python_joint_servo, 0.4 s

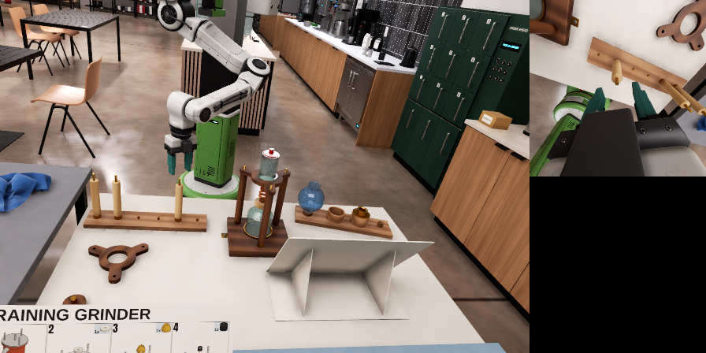R joints -96 68 107 104 -64 -79 -77, 637 236 235, 0 0 -100, 89 -45 0, 50. Torso joints 602. Base. Camera 1565 830 818, -84 -26 -47, -37 92 15
arm.servo_j([-1.672, 1.190, 1.872, 1.811, -1.122, -1.387, -1.347])
arm.gripper.move(0.050)
torso.move(0.602)
base.move(0.000, 0.000, 0.000)

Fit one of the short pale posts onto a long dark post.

arm.servo_j([-1.669, 1.174, 1.883, 1.797, -1.106, -1.374, -1.344])
